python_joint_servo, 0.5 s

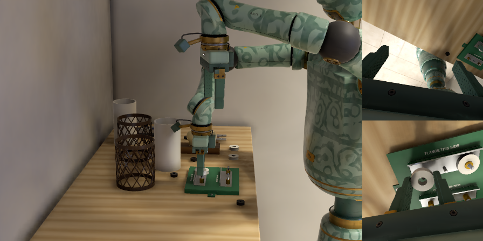R joints 93 19 -111 87 -113 81 -120, 478 -85 961, 0 -1 -100, -26 -96 0, 36. L joints 126 36 -107 75 157 -123 80, 518 253 1279, 0 0 -100, 0 -100 0, 110. Torso joints 412. Base. Camera 802 1509 1593, -15 -95 -28, -99 16 0
right.servo_j([1.620, 0.340, -1.942, 1.515, -1.978, 1.417, -2.101])
right.gripper.move(0.036)
left.servo_j([2.207, 0.628, -1.873, 1.313, 2.744, -2.150, 1.397])
left.gripper.move(0.110)
torso.move(0.412)
base.move(0.000, 0.000, 0.000)

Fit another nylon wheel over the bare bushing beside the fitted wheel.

right.servo_j([1.586, 0.332, -1.951, 1.502, -1.994, 1.389, -2.083])
right.gripper.move(0.028)
left.servo_j([2.207, 0.629, -1.873, 1.314, 2.744, -2.150, 1.398])
